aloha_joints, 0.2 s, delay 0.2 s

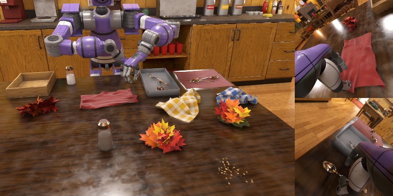R joints 108 17 -91 108 77 -52 -7, 378 136 767, 0 1 -100, -11 99 1, 17, tips 17 24 107, 17 70 108, 6 43 74, -10 40 66. L joints 117 46 -83 87 99 -53 -23, 607 123 842, 3 -5 -100, -51 86 -6, 30, tips 15 -24 124, 21 -70 126, 4 -70 125, -13 -71 121. Torso joints 293. Base. Camera 1669 21 1258, -89 15 -44, 17 99 0
[2.038, 0.804, -1.452, 1.526, 1.726, -0.920, -0.398, 0.32, 0.015, -0.024, 0.124, 0.021, -0.070, 0.126, 0.004, -0.070, 0.125, -0.013, -0.071, 0.121, 1.892, 0.297, -1.586, 1.888, 1.345, -0.914, -0.116, 0.18, 0.017, 0.024, 0.107, 0.017, 0.070, 0.108, 0.006, 0.043, 0.074, -0.010, 0.040, 0.066, 0.293, 0.000, 0.000, 0.000]

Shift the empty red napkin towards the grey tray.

[2.052, 0.821, -1.465, 1.570, 1.674, -0.902, -0.294, 0.32, 0.015, -0.025, 0.124, 0.021, -0.070, 0.126, 0.004, -0.070, 0.125, -0.013, -0.071, 0.121, 1.933, 0.358, -1.541, 1.961, 1.336, -0.952, -0.008, 0.27, 0.015, 0.017, 0.107, 0.016, 0.078, 0.108, 0.006, 0.043, 0.074, -0.010, 0.040, 0.066, 0.293, 0.000, 0.000, 0.000]
